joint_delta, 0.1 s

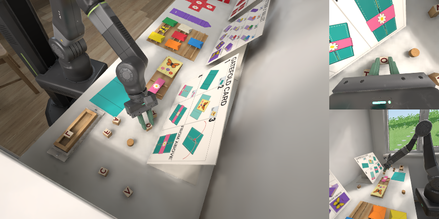R joints 19 27 100 -25 24 40, 535 -263 29, 42 -33 -85, -61 -79 0, 25. Torso joints 227. Base. Camera 585 -544 622, 0 53 -85, 96 25 15

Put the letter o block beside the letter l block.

R500495496508508492487
